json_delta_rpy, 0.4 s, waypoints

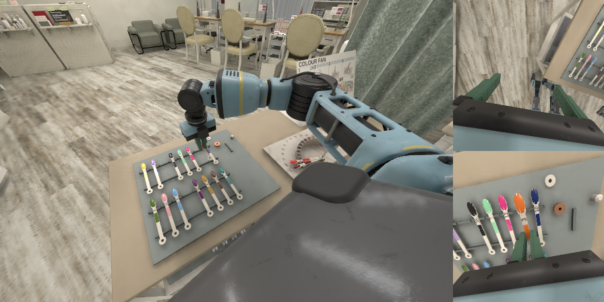R 581 -223 71, 0 -2 -100, -8 -100 2, 9. L 423 287 300, 0 0 -100, 0 -100 0, 110. Base. Head -37 47. Camera 198 -48 486, 54 -41 -73, -61 -79 0

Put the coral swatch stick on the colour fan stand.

{"right": {"position": {"x": -46.7, "y": -63.1, "z": 46.7}, "rotation": {"roll": 0.7, "pitch": -0.9, "yaw": 12.9}, "grip": 0.00}, "left": {"position": {"x": -0.2, "y": -0.2, "z": 0.1}}, "base": {"forward": 0.0, "left": 0.2, "turn_left": 0.0}}
